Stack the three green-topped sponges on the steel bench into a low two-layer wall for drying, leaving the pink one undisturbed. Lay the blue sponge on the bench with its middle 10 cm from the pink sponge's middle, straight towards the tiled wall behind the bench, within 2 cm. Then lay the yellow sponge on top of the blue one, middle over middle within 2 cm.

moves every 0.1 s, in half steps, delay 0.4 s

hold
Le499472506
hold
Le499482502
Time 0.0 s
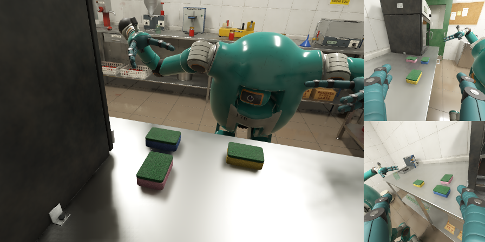C530 R474544434552526419415526454126t500425646i512574647m488574647e473582526 L596551379402517498499501600126t500575645i512426647m488426647e717553417

hold
Le501488503
R500502500 L500502500
Re504498500 Le500488500
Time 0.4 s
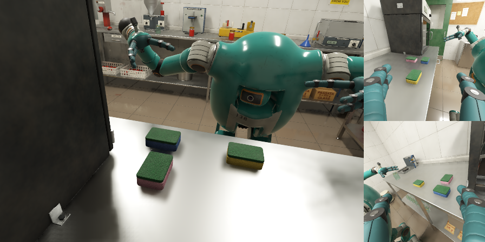C530 R474544434552526419415526454126t500425646i512574647m488574647e473582526 L595551379402517498499501600126t500575645i512426647m488426647e717549418

hold
Re506494501 Le500486500
Re508494502 Le500486500
Re508494502 Le500482500
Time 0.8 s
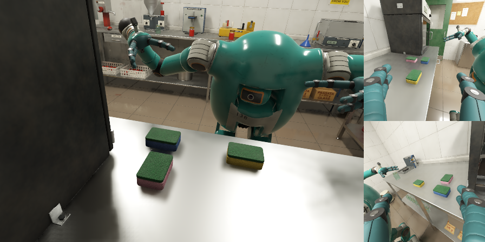C530 R474544434552526419415526454126t500425646i512574647m488574647e474581526 L595552379402517499499501600126t500575645i512426647m488426647e717547418

Re506496501 Le500484500
Re506494501 L500502500e500484500
Re509494500 Le500484500
Re509494500 Le500482500
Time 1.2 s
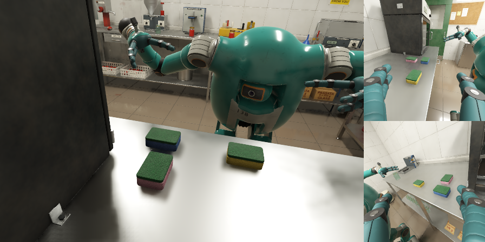C530 R474544434552526419415526454126t500425646i512574647m488574647e475580526 L596551379401517498499501600126t500575645i512426647m488426647e717544418

Re509494500 Le500480500
Re509494500 Le500482500
Re511492501 Le499480497
Re511492501 Le499482497
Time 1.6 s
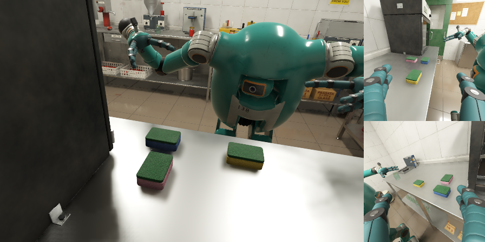C530 R474544434552526419415526454126t500425646i512574647m488574647e476580526 L596551378401517498499502600126t500575645i512426647m488426647e717541419

Re511492501 Le499482497
Re509492500 L500502500e498484499
Re509492500 Le498486499
Re509492500 Le500492500
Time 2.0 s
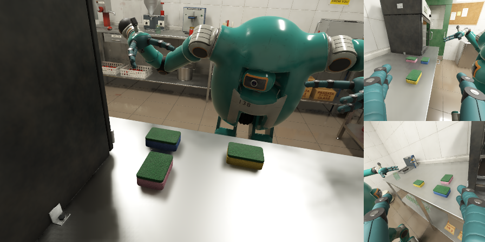C530 R474544434552526419415526454126t500425646i512574647m488574647e479578526 L596551378401517498499502600126t500575645i512426647m488426647e717537418

Re509492500 Le500494500
Re509494500 Le499496502
Re509494500 Le499496502
Re507494499 L499500502e499496502
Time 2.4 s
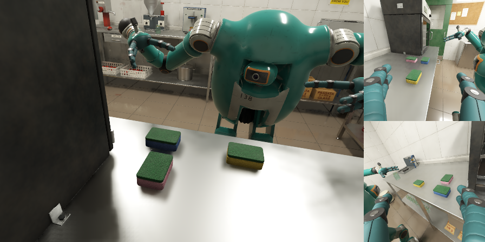C530 R474544434552526419415526454126t500425646i512574647m488574647e481577526 L596552378401517498498502600126t500575645i512426647m488426647e717534418

R502500501e506494501 Le499496502
R502498501e506494501 Le499498502
Re505494498 Le498498504
hold
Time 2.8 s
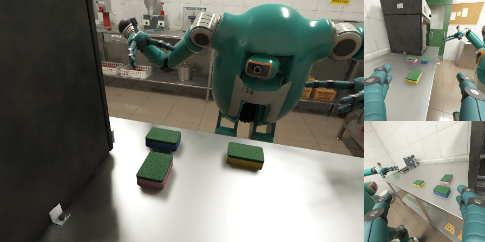C530 R474544434552526419415526454126t500425646i512574647m488574647e483575526 L596551378401517498498502600126t500575645i512426647m488426647e717534418

Re504496500 L500500500e499496502
hold
Re503496499 Le499496502
R500500500
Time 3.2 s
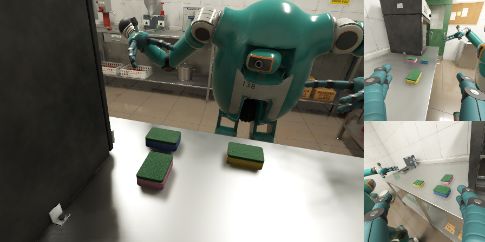C530 R475544434552526419415526454126t500425646i512574647m488574647e484574526 L595551379401517498498502600126t500575645i512426647m488426647e716533419

hold
Re503498499 L500500500e499500502
Le499498502
hold
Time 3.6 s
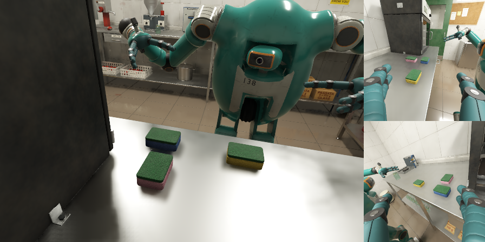C530 R475544434552526419415526454126t500425646i512574647m488574647e485574526 L595551378401517498498502600126t500575645i512426647m488426647e716533419

hold
hold
hold
R498506487504502502500
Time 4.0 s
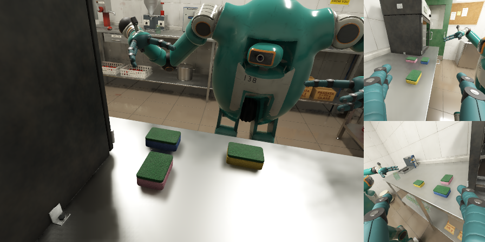C530 R475544434552526419415526454126t500425646i512574647m488574647e485573525 L596551379402517498498501600126t500575645i512426647m488426647e716533420

R495514470510506503500
R495524450517512507500
R495530436520516508500
R499532429524520510500
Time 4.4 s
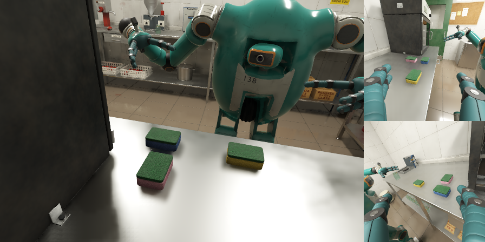C530 R474544434552527419415526454126t500425646i512574647m488574647e485573525 L596551378402517498498502600126t500575645i512426647m488426647e716533420

R503532427526522511500
R505534426527522514500
R507534427524522515500
R511534427524524515500
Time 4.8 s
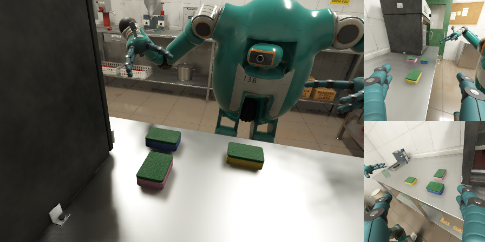C530 R473550422543540419410528466126t500425646i512574647m488574647e479571523 L596551378402517498498501600126t500575645i512426647m488426647e716533420

R518536428523524517500
R522540428520526517500
R527544431518526517500
R535550435518524517500
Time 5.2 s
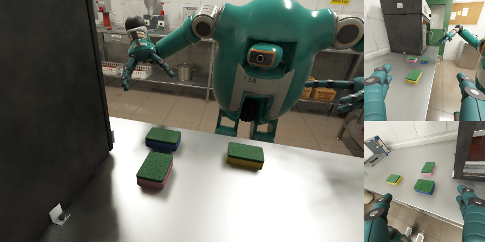C530 R474558406525559423404523486126t500425646i512574647m488574647e467563517 L596551378402517498498502600126t500575645i512426647m488426647e716533420

R541554445514522516500
R542552463510520515500
R542546481506516510500
R532534494503510506500
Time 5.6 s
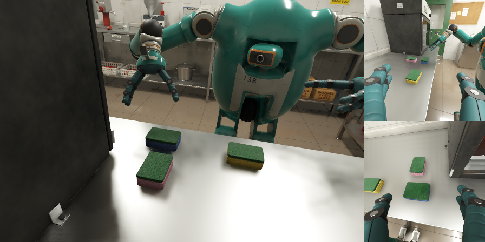C530 R478568390504572431401512507126t500425646i512574647m488574647e453555499 L596551378402517498498502600126t500575645i512426647m488426647e716533420

R524524501501506503500
R512512502
hold
hold
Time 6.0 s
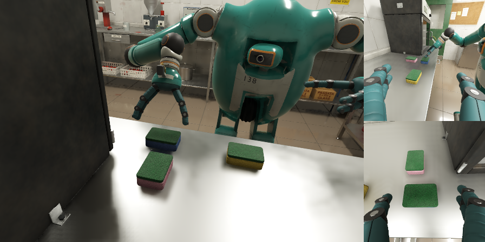C530 R487579383487576437402501521126t500425646i512574647m488574647e451557478 L596551378402517498498502600126t500575645i512426647m488426647e716533420

R497518492502500501500t500504500i500496500m500496500
R494534486t500512500i500488500m500488500
R495538484 L500500500
R498534487t500510499i500489499m500489499
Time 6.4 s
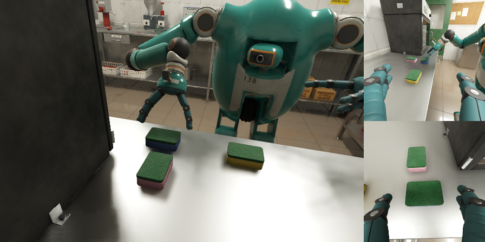C530 R489581384486576437403501523126t500425646i512574647m488574647e453560476 L596551378402517498498502600126t500575645i512426647m488426647e716533420

R499528493t500507499i500490499m500490499
R499520497t500506500i500491500m500491500
R498510499t500506500i500495500m500495500
Ri500499500m500499500
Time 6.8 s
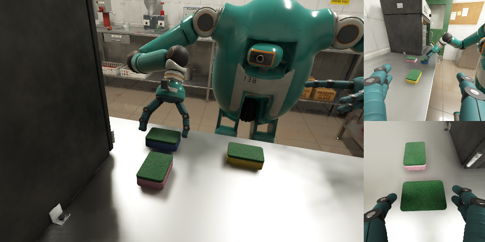C530 R488588381485577438403500523110t500436646i512562647m488562647e454562476 L596551378402517498498502600126t500575645i512426647m488426647e716533420

Rt500499500i500496500m500496500
Rt500500501i500494500m500494500
Rt500501501i500493500m500493500
R500498500t500504500i500493500m500493500
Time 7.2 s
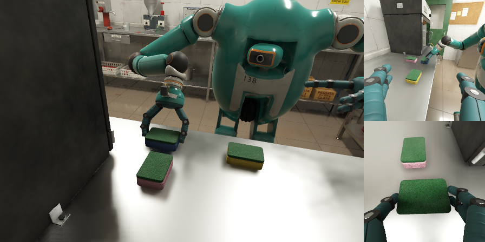C530 R488591380485577438403500523093t500443646i512554647m488554647e455564476 L596551379402517498498502600126t500575645i512426647m488426647e716533420

R499484497t500505500i500494500m500494500
R499464493
R497444476m500496500
R494432456499500502500i500497500m500496500
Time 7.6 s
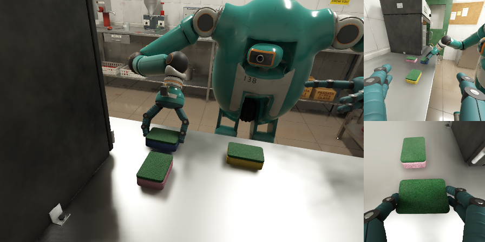C530 R488591380485577438403500523090t500443646i512549646m488550646e455564476 L596551379402517498498502600126t500575645i512426647m488426647e716533420

R491436432
R489450413m500496500e507486409
R489468401i500497500e518494410
R487484396e524494416
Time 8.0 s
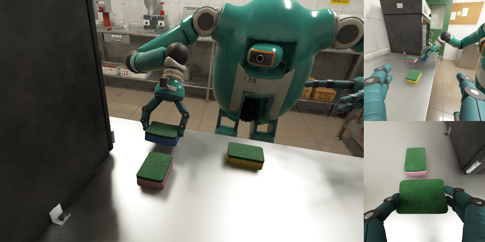C530 R487582376485577437403500523085t500445646i512546646m488547646e453561472 L596551379402517498498502600126t500575645i512426647m488426647e716533420

R485496395e527494424
R485508395e531496428
R487520400e534500436
R488526408
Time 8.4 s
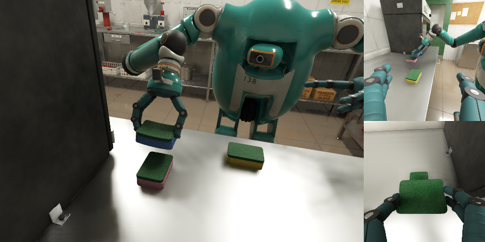C530 R484573357485577438403500523084t500445646i512545646m488546646e454558453 L596551378402517498498502600126t500575645i512426647m488426647e716533420

R490532425t500503500
R491532439
R495530459
R497522476t500503500
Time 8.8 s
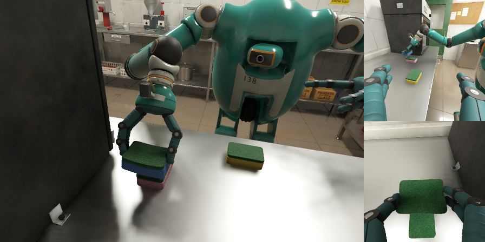C530 R481575335485577438403500523083t500445646i512544646m488545646e461557437 L596551378402517498498502600126t500575645i512426647m488426647e716533420

R498514490m500496500
hold
hold
hold
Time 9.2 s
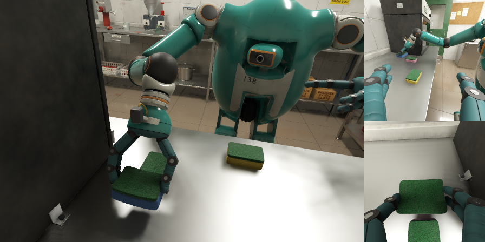C530 R480581323485577438403500523083t500445645i512544646m488545646e466557429 L596551378402517498498502600126t500575645i512426647m488426647e716533420

R499514502
R497528501
R497534501500498500500
R500530500
R500524500
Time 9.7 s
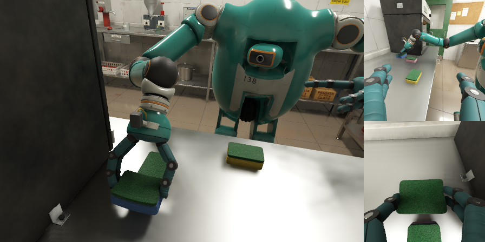C530 R480582323485577437403500523082t500445645i512544646m488545646e467557428 L596551379402517498498502600126t500575645i512426647m488426647e716533420

R500520500
R500510500
hold
hold
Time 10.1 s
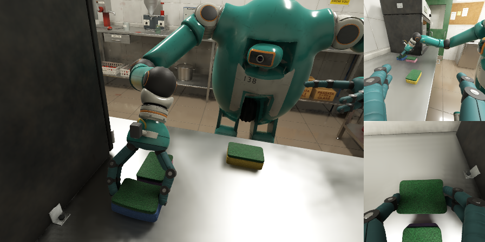C530 R479588323485576437402500522082t500445645i512544646m488545646e467560430 L596551378402517498498502600126t500575645i512426647m488426647e716533420

Rt500501501i500500501m500500501
R500496500t500492502i500512502m500511502
R500480500t500485502i500520502m500520502
R504462502t500485500i500523500m500523500e497490494
R517442511i500517499e497488494
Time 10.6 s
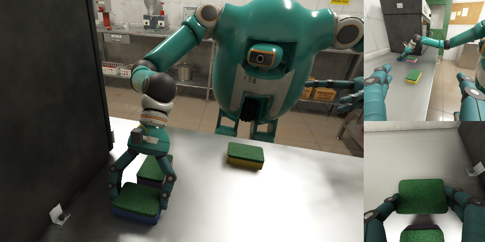C530 R479591323486576437402500522082t500445645i512544646m488545646e468560430 L596551379402517498498502600126t500575645i512426647m488426647e716533420

R533434524t500492498i500512498m500512498
R553436537497500501500
R572454552497502501500t500497499
R582470559497502501500
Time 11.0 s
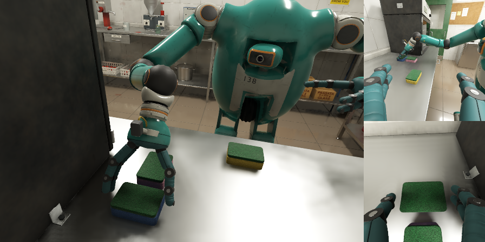C530 R480586323485577437402500522118t500430647i512565648m488566648e467559430 L596551378402517498498502600126t500575645i512426647m488426647e716533420

R585480561497500501500
R587488562496500500500e513510493
R588496560e503490486
R588502560497500501500e497470476
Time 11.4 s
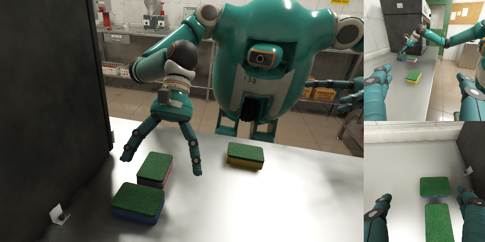C530 R493573332485575436403499523126t500425645i512573647m488574647e466558430 L596551379402517498498502600126t500575645i512426647m488426647e716533420

R587504562497502501500e501462469
R587510562496502498500e512462461
R586514559496500498500e522464453
R583520557e534468448
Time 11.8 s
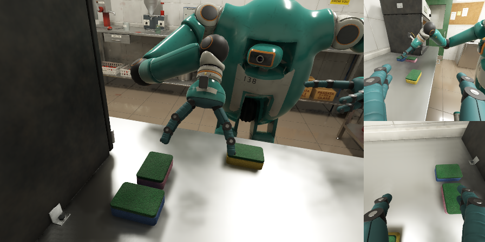C530 R512571345484573434403499523126t500425645i512574647m488574647e468559428 L596551379402517498498502600126t500575645i512426647m488426647e716533420

R578522553500500500500e545470445
R567524544499500502500e547472450
R552528534e542478459
R533526520500500500500e527486474
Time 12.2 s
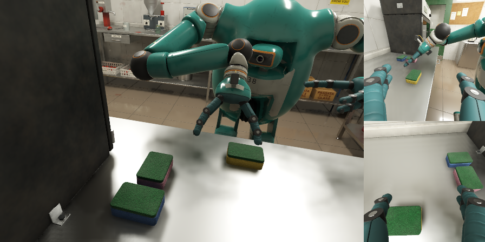C530 R531574358483571431403500524126t500425645i512574647m488574647e470551420 L596551379402517498498502600126t500575645i512426647m488426647e716533420

R518524509e515496488
R508512502e506498497
Re501500498
R500502500
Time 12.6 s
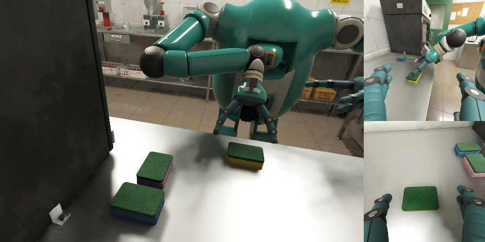C530 R545579367482570430403499524126t500425645i512574647m488574647e480545409 L596551379402517498498502600126t500575645i512426647m488426647e716533420

hold
R498502499t500505500i500496500m500495500
R497516492498500499500t500513500i500488500m500488500e496490500
R495530484e496480495
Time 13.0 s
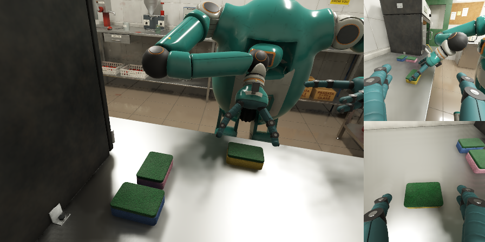C530 R546581367482570431403499524126t500425645i512574647m488574647e482544407 L596551379402517498498502600126t500575645i512426647m488426647e716533420

R496534482t500511500i500490499m500490499e497478494
R497534485501502498500t500507500i500490499m500489499e501482494
R497528492t500506500i500491500m500490500e503484495
R499520497t500505500i500495500m500495500e503488495
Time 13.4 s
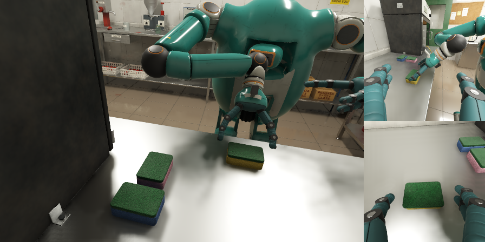C530 R546584366482569430403500524116t500433646i512566647m488566647e481544407 L596551379402517498498502600126t500575645i512426647m488426647e716533420

R500512500t500505500i500496500m500497500
R500504500t500498500i500497500m500496500
Rt500500501i500494500m500494500
Rt500501500i500494500m500493500
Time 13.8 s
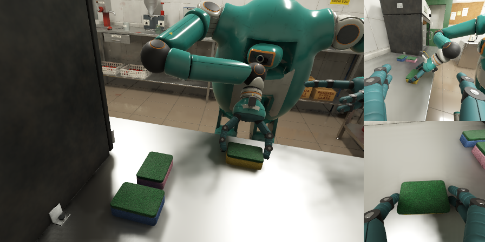C530 R545590364482569430403500525095t500443646i512554647m488554646e481540406 L596551379402517498498502600126t500575645i512426647m488426647e716533420

Rt500504500i500494500m500493500
R501498498t500505500i500495500m500494500
R499484497i500495500e499474493
R494468494t500503500e496446486
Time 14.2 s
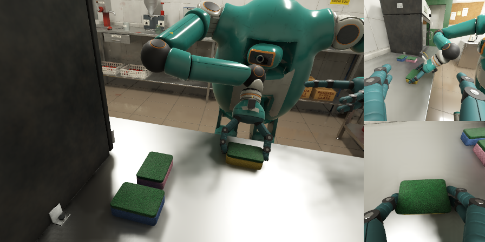C530 R545591364482569430403501525091t500443646i512551647m488551646e482539406 L596551379402517498498502600126t500575645i512426647m488426647e716533420

R480450487m500496500e483426493
R464442479m500496500e466430509
R444440464
R429452455m500496500
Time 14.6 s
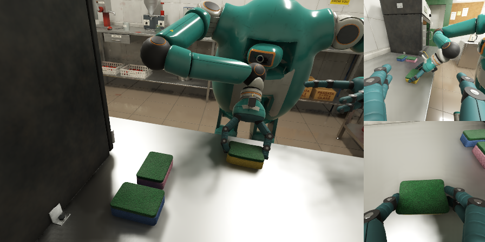C530 R545589363482569430403501525085t500445646i512546646m488547646e482537405 L596551379402517498498502600126t500575645i512426647m488426647e716533420

R421462449
R420472446
R418480445
R417488447500498500500i500498500
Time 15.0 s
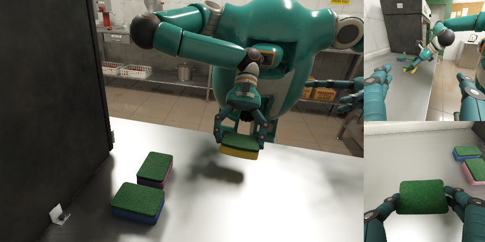C530 R535577357483569430403501525084t500445645i512546646m488546646e475523407 L596551379402517498498502600126t500575645i512426647m488426647e716533420

R415494446
R415498446
R416502444
R415506446
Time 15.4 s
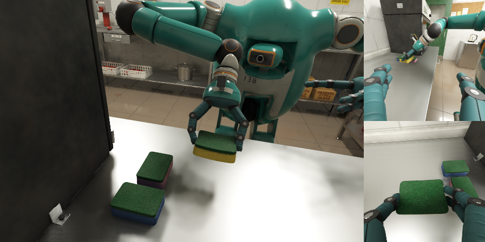C530 R518571346483570430403501525084t500445645i512545646m488546646e463515417 L596551379402517498498502600126t500575645i512426647m488426647e716533420

R419512448
R425516454i500498500
R437516460
R450516467
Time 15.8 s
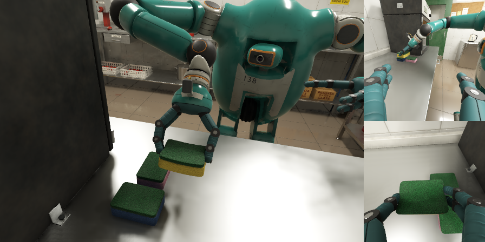C530 R499571334483570430403501524084t500445645i512545646m488546646e457513425 L596551379402517498498502600126t500575645i512426647m488426647e716533420

R465516477
R478514486
R489506494499500502500
hold
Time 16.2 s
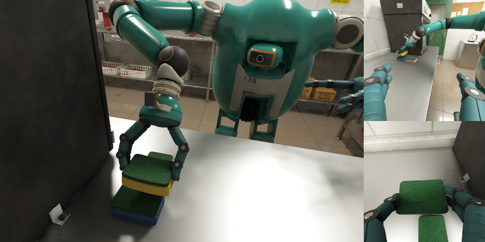C530 R483574325483570430403501524084t500445645i512545646m488546646e455514427 L596551379402517498498502600126t500575645i512426647m488426647e716533420

hold
hold
R498510499
R499520497
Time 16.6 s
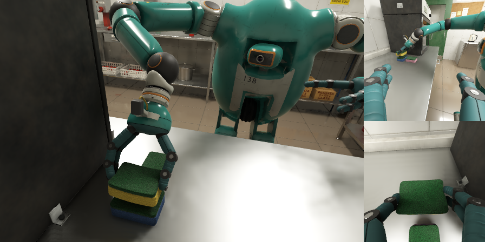C530 R479576322483569430403500524084t500445645i512545646m488546646e456516427 L596551379402517498498502600126t500575645i512426647m488426647e716533420

R499524497500498500500
R500522500
R500518500
R500512500
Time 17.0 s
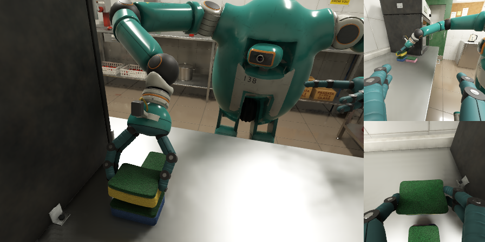C530 R479578322483569430403500524084t500445645i512545646m488546646e456516427 L596551379402517498498502600126t500575645i512426647m488426647e716533420

R500506500
hold
R500502500
hold
